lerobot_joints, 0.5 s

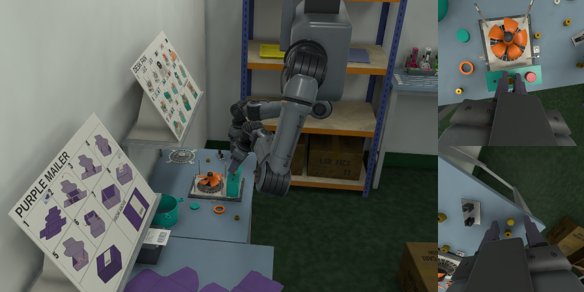R joints -22 -6 9 105 13 -82 22, 285 -296 28, 0 0 -100, -70 -71 0, 54. L joints 12 25 -81 113 24 -79 41, 277 -3 113, 36 -11 -93, -30 -95 0, 15. Torso joints 600. Base. Camera 101 1527 1134, 13 -85 -51, -99 -15 0
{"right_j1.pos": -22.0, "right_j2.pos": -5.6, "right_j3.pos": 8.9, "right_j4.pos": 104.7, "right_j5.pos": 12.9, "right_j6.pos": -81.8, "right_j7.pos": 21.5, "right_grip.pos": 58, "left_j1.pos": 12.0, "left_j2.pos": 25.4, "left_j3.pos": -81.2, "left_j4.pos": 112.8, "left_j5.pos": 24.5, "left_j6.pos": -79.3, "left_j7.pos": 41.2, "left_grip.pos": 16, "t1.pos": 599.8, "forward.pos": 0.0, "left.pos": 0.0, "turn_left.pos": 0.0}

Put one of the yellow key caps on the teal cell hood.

{"right_j1.pos": -21.6, "right_j2.pos": -6.1, "right_j3.pos": 9.1, "right_j4.pos": 102.4, "right_j5.pos": 12.9, "right_j6.pos": -79.8, "right_j7.pos": 21.7, "right_grip.pos": 53, "left_j1.pos": 10.9, "left_j2.pos": 25.2, "left_j3.pos": -80.1, "left_j4.pos": 111.2, "left_j5.pos": 23.8, "left_j6.pos": -77.5, "left_j7.pos": 40.9, "left_grip.pos": 10, "t1.pos": 599.8, "forward.pos": -0.1, "left.pos": -0.1, "turn_left.pos": 0.0}
